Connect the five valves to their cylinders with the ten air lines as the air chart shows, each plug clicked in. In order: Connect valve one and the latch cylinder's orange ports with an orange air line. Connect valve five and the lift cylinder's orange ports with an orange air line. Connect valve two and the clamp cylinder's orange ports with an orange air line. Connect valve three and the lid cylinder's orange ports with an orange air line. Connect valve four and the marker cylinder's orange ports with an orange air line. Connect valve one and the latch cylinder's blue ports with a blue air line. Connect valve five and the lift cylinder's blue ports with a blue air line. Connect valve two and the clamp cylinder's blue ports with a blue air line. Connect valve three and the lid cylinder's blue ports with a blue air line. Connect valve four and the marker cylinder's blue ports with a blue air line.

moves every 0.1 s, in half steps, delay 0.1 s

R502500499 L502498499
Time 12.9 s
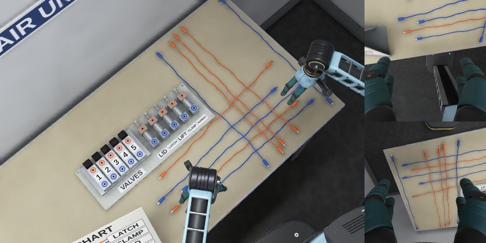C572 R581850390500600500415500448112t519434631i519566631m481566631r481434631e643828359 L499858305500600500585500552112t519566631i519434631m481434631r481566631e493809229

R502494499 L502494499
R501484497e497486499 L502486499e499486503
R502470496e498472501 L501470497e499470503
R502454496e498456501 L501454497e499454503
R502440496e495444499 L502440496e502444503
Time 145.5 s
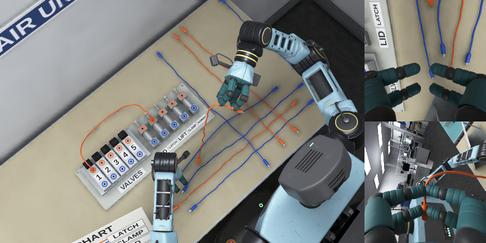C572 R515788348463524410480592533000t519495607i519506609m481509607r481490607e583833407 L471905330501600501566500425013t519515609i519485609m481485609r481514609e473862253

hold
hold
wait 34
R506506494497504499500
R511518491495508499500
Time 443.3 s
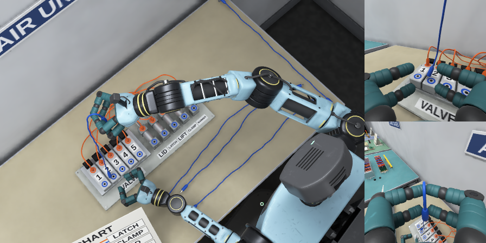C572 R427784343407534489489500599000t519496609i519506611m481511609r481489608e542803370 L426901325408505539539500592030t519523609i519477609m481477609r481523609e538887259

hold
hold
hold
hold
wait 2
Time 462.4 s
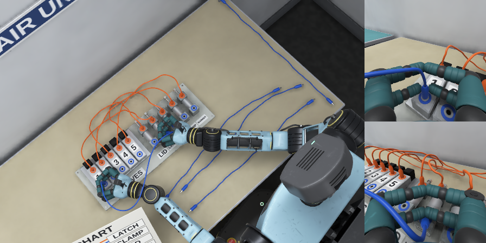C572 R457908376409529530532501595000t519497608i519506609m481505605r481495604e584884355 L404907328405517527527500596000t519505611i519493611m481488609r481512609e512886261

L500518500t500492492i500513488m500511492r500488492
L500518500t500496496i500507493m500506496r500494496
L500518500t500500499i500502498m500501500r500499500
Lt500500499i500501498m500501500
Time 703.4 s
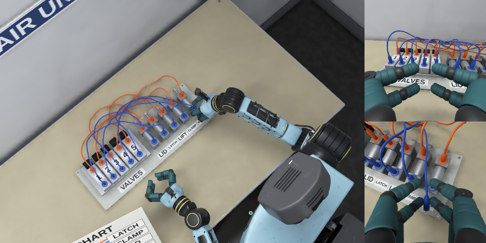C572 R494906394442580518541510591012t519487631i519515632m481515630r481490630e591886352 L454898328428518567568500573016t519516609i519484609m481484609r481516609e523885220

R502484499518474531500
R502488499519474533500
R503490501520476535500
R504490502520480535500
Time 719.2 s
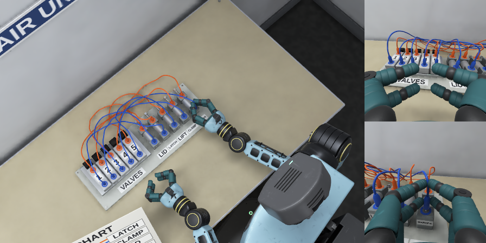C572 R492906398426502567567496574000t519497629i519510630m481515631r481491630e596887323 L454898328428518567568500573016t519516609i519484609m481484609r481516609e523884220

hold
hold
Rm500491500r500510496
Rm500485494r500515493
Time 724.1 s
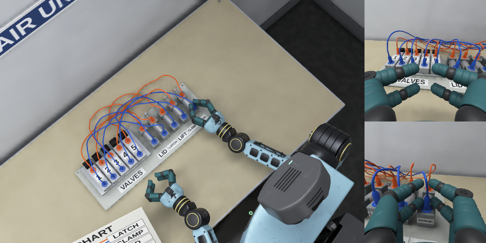C572 R491908398426502567567496575012t518487631i519515631m481519631r481488629e596887324 L454898328428518567568500573016t519516609i519484609m481484609r481516609e523884220

Rm500503501r500494502
R502500499i500501500m500501501r500497502
Rm500499501
Rr500501501
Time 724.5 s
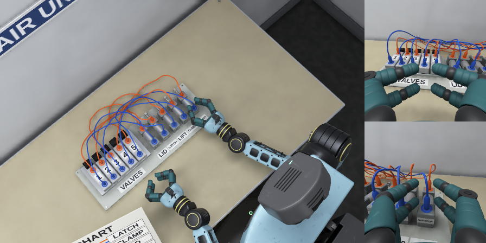C572 R491908398425502567567496575023t519482631i519521631m481524631r481481630e596887324 L454898328428518567568500573016t519516609i519484609m481484609r481516609e523884220

Rm500499500
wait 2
R505498497t500483494i500518491m500516491r500480492 Lt500510502i500490502m500489502r500510502
R509496492t500479491r500479491 Lt500520510i500478511m500478511r500521511
R517494486498498501500t500483491i500515491m500513491 Lr500520511
R524490477t500493500i500505500m500504500r500494500 Lt500513507
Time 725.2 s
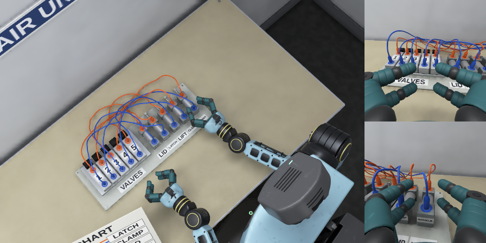C572 R492908397425502567567496575047t519469627i519532626m481532626r481469626e597887323 L454898328428518567568500573033t519525613i519476612m481476613r481524612e523884220

R533484469498496501500t500505499i500490498m500490498r500509498
R540478461498496501500t500501499i500498499m500498499r500502499
R546472455498494501500t500506497i500492497m500492497r500508497
R549466449498494501500t500508497i500489496m500489496r500512496
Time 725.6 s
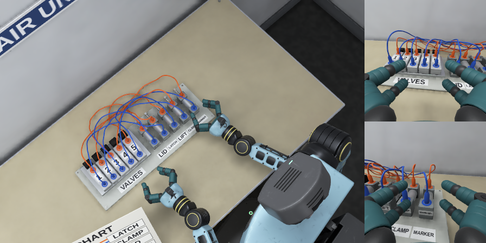C572 R496906393424503565565497576050t519466623i519532623m481532623r481468623e602885320 L454898328428518567568500573059t519538620i519462620m481463620r481537620e523884220

R551460445497494502500t500508497r500511496
R550458443497494502500t500493499i500509499m500510499r500491499
R545458446497494502500i500514500m500514500r500486500
R539462452498494501500
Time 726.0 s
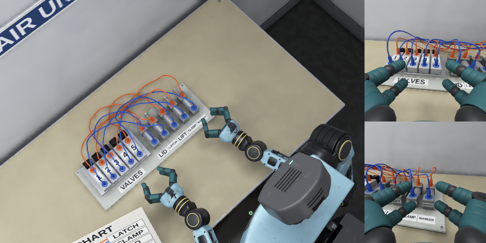C572 R505900384422504563563499578038t519471620i519525620m481525620r481475620e611881312 L454898328428518567568500573060t519538620i519462620m481462620r481538620e523884220

R531466461
R522474469498496501500
R512484481
hold
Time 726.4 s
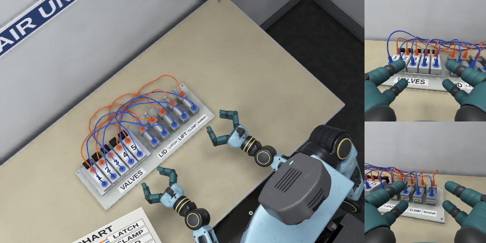C572 R510895378421505561561500579059t519462620i519537620m481537620r481463620e618875307 L454898328428518567568500573060t519538620i519462620m481462620r481538620e523884220

hold
hold
R502500499
hold
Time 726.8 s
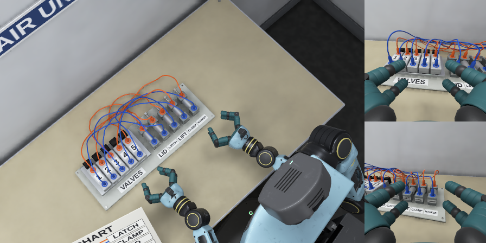C572 R511894376420505560560501580060t519462620i519538620m481538620r481462620e619875306 L454898328428518567568500573060t519538620i519462620m481462620r481538620e523884220

hold
hold
hold
hold
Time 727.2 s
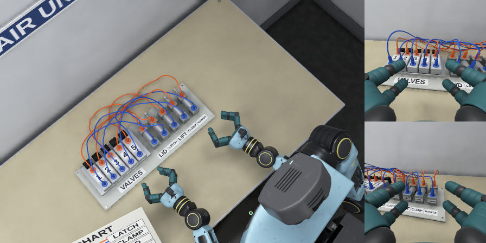C572 R511894376420505560560501580060t519462620i519538620m481538620r481462620e620875306 L454898328428518567568500573060t519538620i519462620m481462620r481538620e523884220

hold
hold
hold
hold
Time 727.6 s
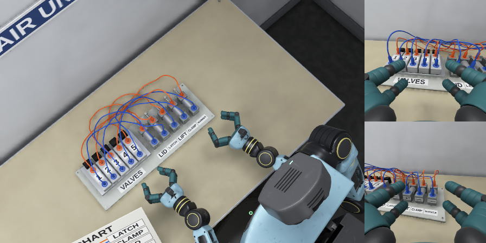C572 R511894376420505560560501580060t519462620i519538620m481538620r481462620e620875306 L454898328428518567568500573060t519538620i519462620m481462620r481538620e523884220

done
